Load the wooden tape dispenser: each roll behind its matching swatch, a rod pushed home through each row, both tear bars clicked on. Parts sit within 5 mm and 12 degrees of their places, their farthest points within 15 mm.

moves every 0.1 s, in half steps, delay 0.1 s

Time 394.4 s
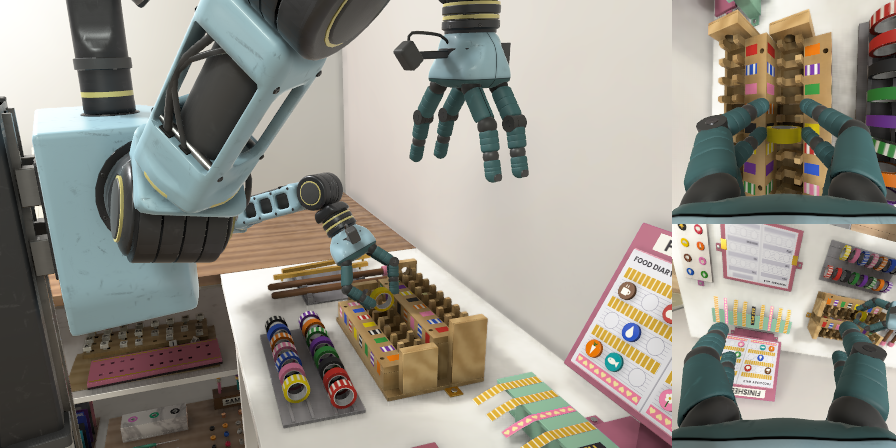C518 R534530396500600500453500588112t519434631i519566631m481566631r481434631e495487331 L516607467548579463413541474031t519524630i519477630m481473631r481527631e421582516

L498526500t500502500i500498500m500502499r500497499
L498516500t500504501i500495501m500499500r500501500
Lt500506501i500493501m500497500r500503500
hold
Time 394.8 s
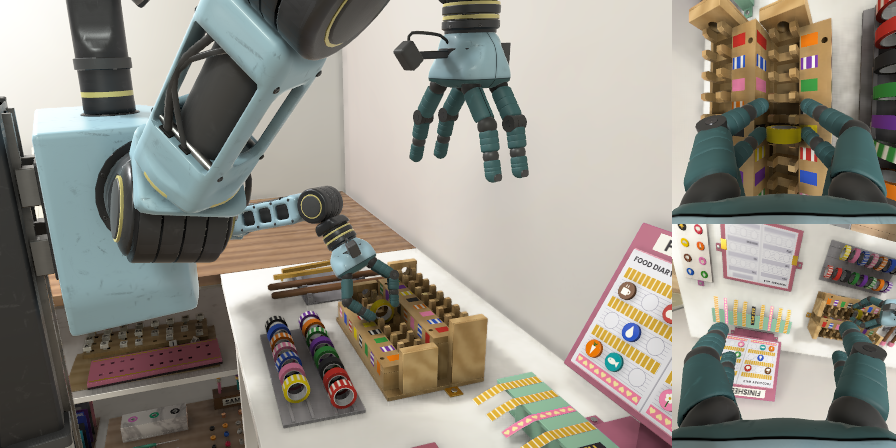C518 R534530396500600500453500588112t519434631i519566631m481566631r481434631e495487331 L516612467549579463413541474034t519525630i519476630m481472631r481528631e419584516

Lm500497500
Lm500499500
hold
Lm500499501
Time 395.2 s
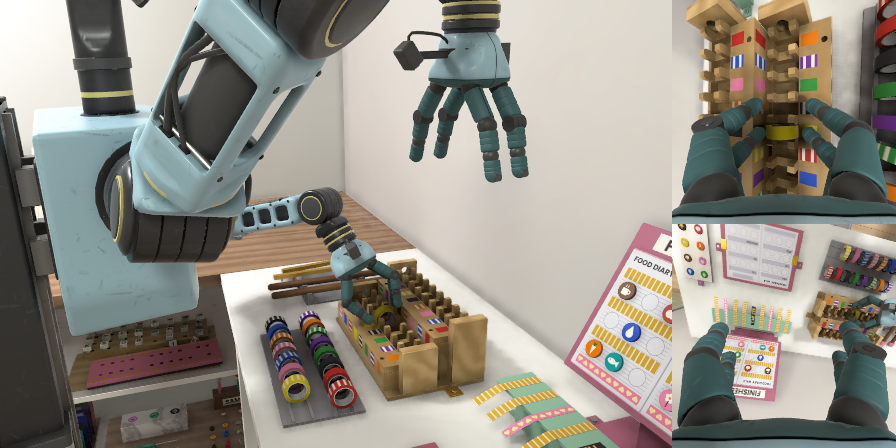C518 R534530396500600500453500588112t519434631i519566631m481566631r481434631e495487331 L516612467549579463413541474043t519530631i519471631m481471631r481530631e419584515

L498496500
L496480500
L492462497m500499500
L477438482500500504500
L461428462497502508500
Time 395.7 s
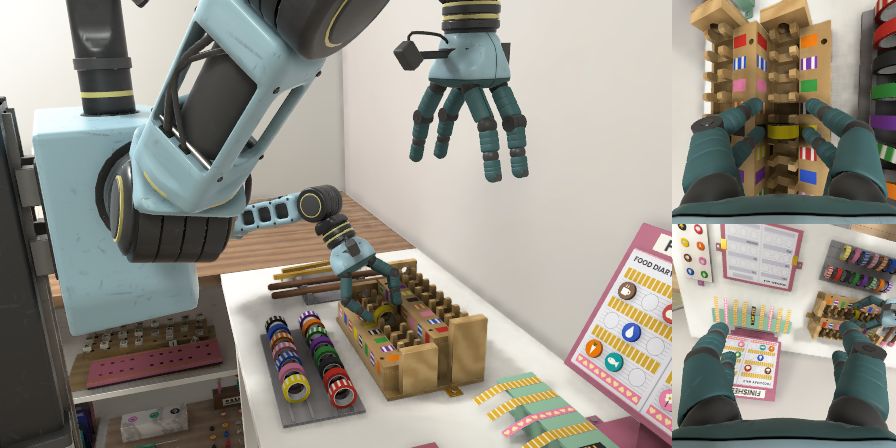C518 R534530396500600500453500588112t519434631i519566631m481566631r481434631e495487331 L516610467549579463413541474044t519530631i519470631m481470631r481530631e420583516

L439442434495502514500e514492503
L421470411494502518500t500502500i500498500m500498500r500502500
L411498396494502522500
L405516389494504526500m500499500
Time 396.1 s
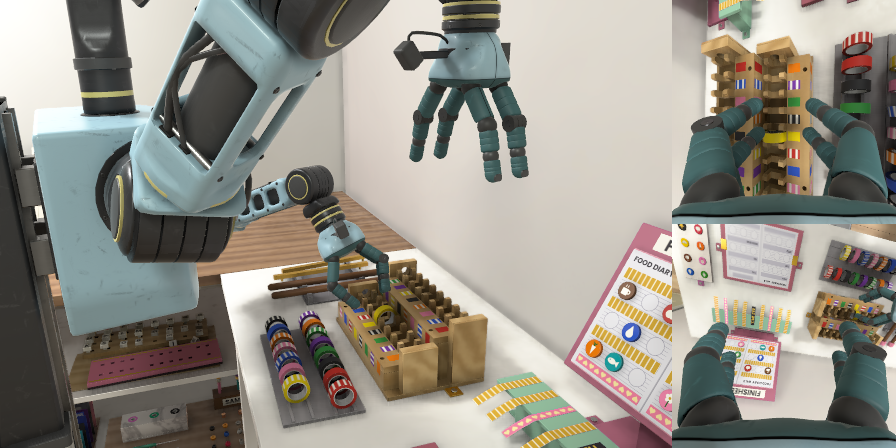C518 R534530396500600500453500588112t519434631i519566631m481566631r481434631e495487331 L508601459544581461411536473044t519530631i519470631m481469631r481530631e421582516

L405530389492504525500
L407538391492504527500
L411542396492502525500
L416542404494502524500
